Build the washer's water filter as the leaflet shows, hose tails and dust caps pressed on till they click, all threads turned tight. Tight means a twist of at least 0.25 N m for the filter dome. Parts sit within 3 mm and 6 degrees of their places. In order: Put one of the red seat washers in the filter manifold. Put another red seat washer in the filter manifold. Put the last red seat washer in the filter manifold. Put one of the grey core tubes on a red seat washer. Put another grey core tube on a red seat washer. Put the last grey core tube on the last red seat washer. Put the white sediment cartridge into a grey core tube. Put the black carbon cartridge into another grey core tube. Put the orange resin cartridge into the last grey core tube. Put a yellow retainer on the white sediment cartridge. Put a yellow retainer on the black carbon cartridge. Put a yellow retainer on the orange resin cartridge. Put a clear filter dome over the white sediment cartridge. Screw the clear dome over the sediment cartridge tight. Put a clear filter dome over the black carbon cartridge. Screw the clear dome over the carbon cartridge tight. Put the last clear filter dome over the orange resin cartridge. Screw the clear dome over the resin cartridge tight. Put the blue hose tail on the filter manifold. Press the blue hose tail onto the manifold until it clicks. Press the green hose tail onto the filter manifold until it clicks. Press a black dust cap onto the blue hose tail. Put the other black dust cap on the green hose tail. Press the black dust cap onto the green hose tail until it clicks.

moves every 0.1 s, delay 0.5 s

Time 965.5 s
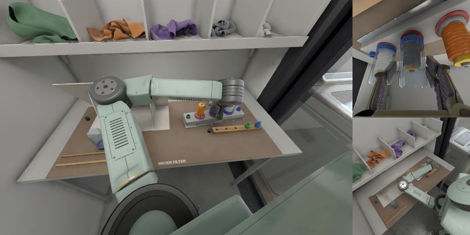C548 R552596364519574565404500528064e450553321 E476547

R500498500491505504500
R500498500491505504500
R500499500491506505500
R500498500491506505500
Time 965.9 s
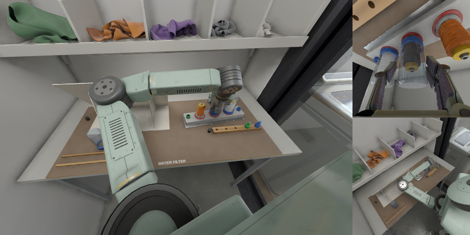C548 R552595364520583552407500536064e451553321 E476547

R500498500491505505500
R500498500492505505500
R500499500492505505500
R500498500492506505500
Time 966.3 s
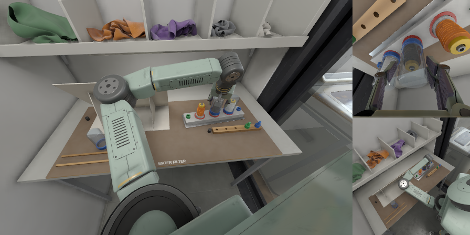C548 R552594364519590538410500544064e453553322 E476547

R499498500492506506500
R500498500492505506500
R500498500492505506500
R500498500492505506500
